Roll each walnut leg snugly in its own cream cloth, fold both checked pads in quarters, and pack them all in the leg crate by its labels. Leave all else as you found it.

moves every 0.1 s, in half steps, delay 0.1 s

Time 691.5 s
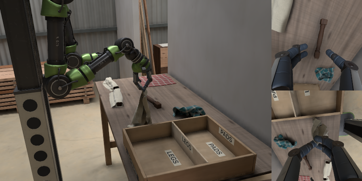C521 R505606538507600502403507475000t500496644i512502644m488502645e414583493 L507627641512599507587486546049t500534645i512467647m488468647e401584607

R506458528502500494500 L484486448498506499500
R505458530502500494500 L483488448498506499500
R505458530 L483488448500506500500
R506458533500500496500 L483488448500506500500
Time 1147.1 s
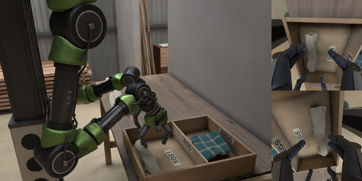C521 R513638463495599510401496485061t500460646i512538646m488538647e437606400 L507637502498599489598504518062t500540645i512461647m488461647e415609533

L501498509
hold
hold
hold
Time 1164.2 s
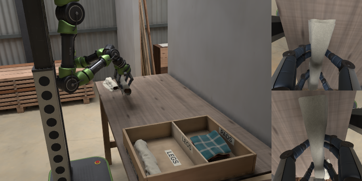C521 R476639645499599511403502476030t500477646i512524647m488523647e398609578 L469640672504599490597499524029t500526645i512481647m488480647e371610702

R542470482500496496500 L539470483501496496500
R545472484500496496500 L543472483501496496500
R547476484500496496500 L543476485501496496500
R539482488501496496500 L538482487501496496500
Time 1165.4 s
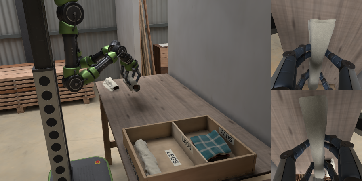C521 R489633641502599512404505472030t500477646i512524647m488523647e404611586 L481633667507599491596495527029t500526645i512481648m488480647e385611696

R499498497 B499485500
B499480500
B499474500
B499468500
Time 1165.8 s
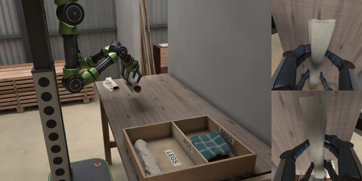C521 R490632634502599511404505472030t500477646i512524647m488523647e405611580 L483633661508599491596495527029t500526645i512481647m488480647e387611691

B499463500
B498459500
B498454500
B498450500
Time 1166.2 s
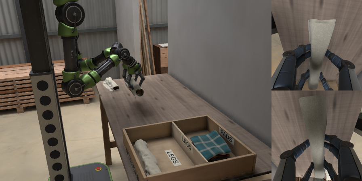C521 R494633618502599511404505472030t500477646i512524647m488523647e409611565 L486633644507599491596495527029t500526645i512481647m488480647e390611675

B498446500
B498442500
B498439500
B497437500
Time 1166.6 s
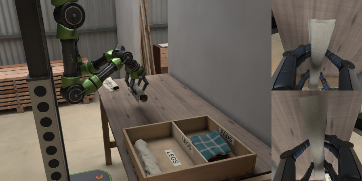C521 R500632594502599512404505472030t500477646i512524647m488523647e414611541 L492633620508599491596495527029t500526645i512481647m488480647e395611652

B497435500
B497433500
B498431500
B498431500
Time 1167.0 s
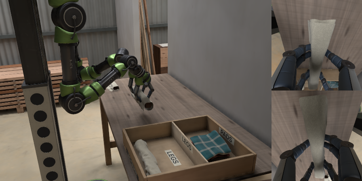C521 R506633565502599512404505472030t500477646i512524647m488523647e420611513 L498633591507599491596495527029t500526645i512481647m488480647e402611624

B497431500
B497432500
B497432500
B497434500
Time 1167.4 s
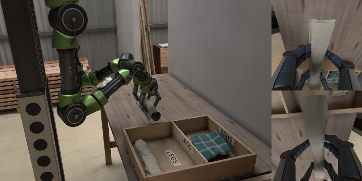C521 R513633535502599512404505472030t500477646i512524647m488523647e427611483 L505633561507599491596495527029t500526645i512481647m488480647e408611594

B497436500
B498439500
B498441500
B498444500
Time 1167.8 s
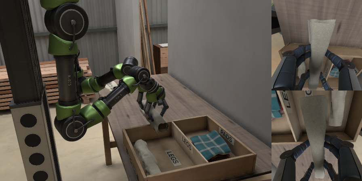C521 R519633507502599512404505472030t500477646i512524647m488523647e433611456 L511633534507599491596495527029t500526645i512481647m488480647e415611566

B498448500
B498453500
B498457500
B499462500
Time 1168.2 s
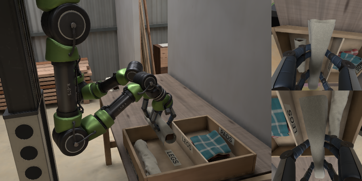C521 R524633485502599512404505472030t500477646i512524647m488523647e438611433 L516633512507599492596495527029t500526645i512481647m488480647e420611544

B499467500
B499472500
B499478500
B499484500
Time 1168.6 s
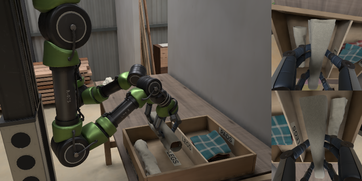C521 R527633472502599512404505472030t500477646i512524647m488523647e441611418 L519633498507599491596495527029t500526645i512481648m488480647e423611529

B499489500
hold
hold
Rt500507498i500494498m500494498
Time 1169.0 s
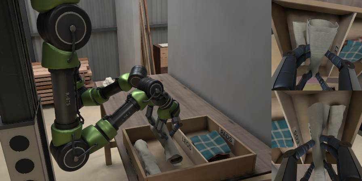C521 R527633468502599512404505472007t500490641i512514644m488513644e442611413 L520633494507599492596495527026t500525645i512481648m488484646e424611524

Rt500504500i500496500m500496500
Rt500492505i500505503m500504503
Rt500495505i500502503m500501503
Rt500497503i500500502m500499502
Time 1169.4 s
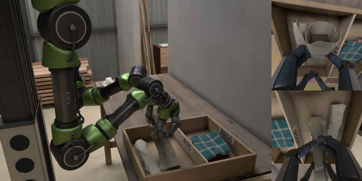C521 R528632469502599512404505472005t500490643i512513645m488512645e442611413 L520633495507599491596495527025t500525645i512481648m488485646e424611524

Rt500502501i500497501m500496501
Rt500504500i500496500m500495500
Rt500504500i500495500m500495500
Rt500504500i500495500m500495500
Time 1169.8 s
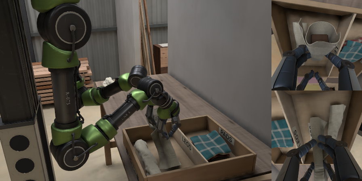C521 R527632468502599512404505472001t500491645i512511647m488508647e442611413 L520633495508599491596495527025t500525645i512481648m488485646e424611524

Ri500495500
Ri500499499m500498499
Rt500506497i500495498m500494497
Rt500511495i500492497m500490496
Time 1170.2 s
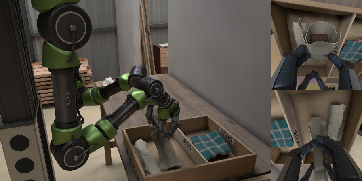C521 R527632468502599512404505472000t500494645i512506646m488505647e442611413 L520633495507599491596495527025t500525645i512481648m488485646e424611524

Rt500512494i500491496m500490495
Rm500491496
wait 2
Rt500509495i500494497m500492496
Rt500505496i500498498m500496497 L497500501
R497502501t500488501i500513502m500513501 L497502501498500499500
R499504502499502502500t500472502i500529502m500531501 L497506501494500498500
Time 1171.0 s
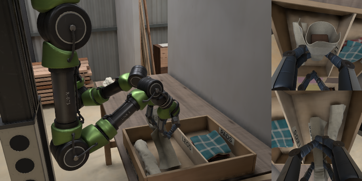C521 R527632468502599512404505472000t500497643i512505645m488503646e442611413 L520633495508599491596495527025t500525645i512481648m488485646e424611524

R499508502t500467503i500533502m500535502 L497510503492500499500
R501510503499502502500t500473501i500525500m500526500 L497514503490500498500
R501514503499502502500i500513499 L498520506488500497500
R500516504499502502500m500505499 L497524507486498497500
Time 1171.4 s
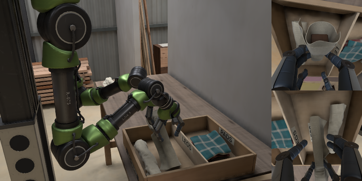C521 R528634469501599511404504473057t500463646i512537647m488537647e443611414 L520635495508599487596496527025t500525645i512481648m488485646e422611525

R500516504499502502500t500498500i500501500m500501500 L497524507484498498500
R499516504499502502500 L495526507484498498500
R499518504 L497528507484500496500
R499518504499500502500 L497532507486500497500
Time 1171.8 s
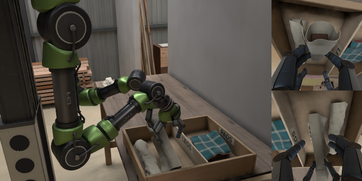C521 R528637470500599511403503474063t500459646i512539647m488539647e443611414 L519639496510597478596497529025t500525645i512481648m488485646e418611526

R500518504 L497532507486500497500
R501516503 L499534508487500499500
R501518503499500502500 L500534506487500499500
R499518502 L500536506490500498500
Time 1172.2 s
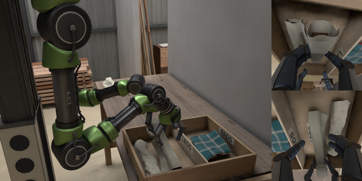C521 R528640470499599510403502474063t500459646i512539647m488539647e443611414 L520645498511595470596498529025t500525645i512481648m488486646e414611527

R499516504 L498536506496500500500
R499516504 L498536506
R499516504499500502500 L499534504501502503500
R501516503 L499532504503502503500
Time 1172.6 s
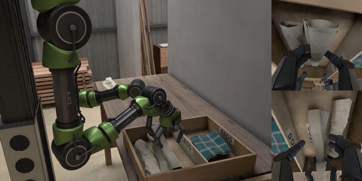C521 R529643471498599510403501474063t500459646i512539647m488539647e443611414 L520651499511594467596499529021t500523645i512482647m488488645e412611527

R501514503 L499526502t500493498i500509497m500504499
R499512502 L499522502t500496499i500505499m500504499
R499508502 L497516501502500501500t500497500
R497506501 L497510501t500504505i500497504m500498504
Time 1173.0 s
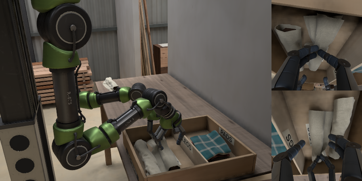C521 R529646471498599510403500474063t500459646i512539647m488539647e444611414 L520656499509594468596500528000t500510641i512497643m488494643e413611526

Li500497504m500498504
L498502499t500502503i500499503m500499503
Lt500497501i500503501m500504501
R498498499 Lt500495500i500505500m500505500
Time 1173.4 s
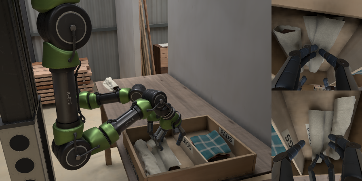C521 R529646471498599510403500474063t500459646i512539647m488539647e444611414 L520657499509594469596500528003t500513646i512494647m488493647e413611526

Lt500495500i500505500m500506500
Lt500494500
Lt500495500
Lt500494499m500502499
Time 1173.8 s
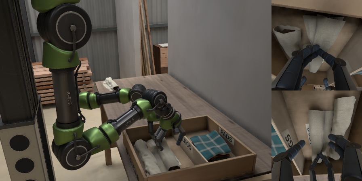C521 R529646471498599510403500474063t500459646i512539647m488539647e444611414 L520657499509594469596500528000t500508646i512498647m488498648e413611526

Lt500497499i500503499m500504499
Lt500492496i500507497m500507497
Lt500488494i500510495m500510495
R498500499 Lt500494496i500504497m500504497
R498502499 L500496500t500512500i500485500m500485500
R498504499500502500500 L500494500502502501500t500529501i500468501m500468501
R497506501500504500500 L501492503504502501500t500533501i500464500m500464500
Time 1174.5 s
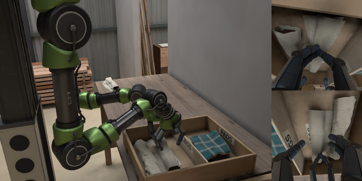C521 R529646471498599510403500474063t500459646i512539647m488539647e444611414 L520657499509594469596500528000t500507645i512497646m488497646e413611526

R497510501500506500500 L501490503506502500500
R497512501500506500500 L502490501506504500500t500512499
R498512499500506500500 L502490501508504501500
R498512499500506500500 L504492501507504503500
